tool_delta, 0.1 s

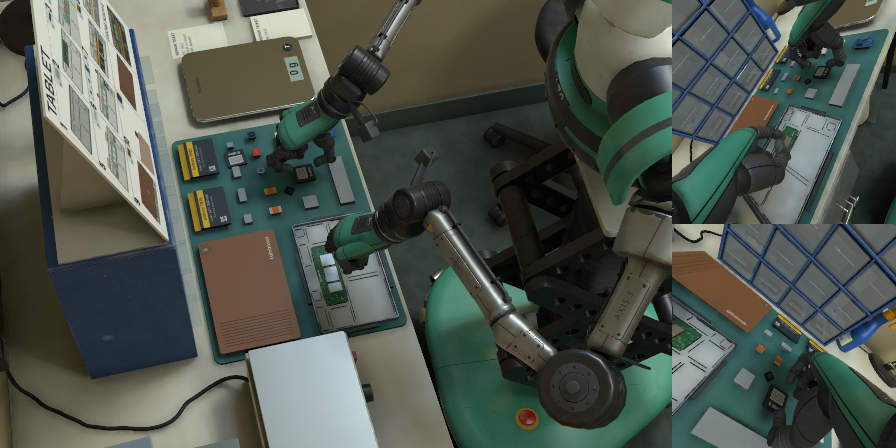R -40 1343 1062, 1 100 0, -97 1 -24, 22, tips 17 21 107, 17 72 108, 6 43 74, -10 40 66, -22 39 59. L 62 1323 863, 14 99 -4, 95 -14 -29, 0, tips 32 -78 94, 29 -110 122, 5 -41 64, -10 -38 59, -22 -37 55. Base. Camera 1370, 1 82 58, 100 -1 0

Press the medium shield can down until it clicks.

R500500500500500500501t500500500i500500500m500500500r500500500l501500500 L497500514t500500500i500500500m500500500r500501500l501500500 B500500500
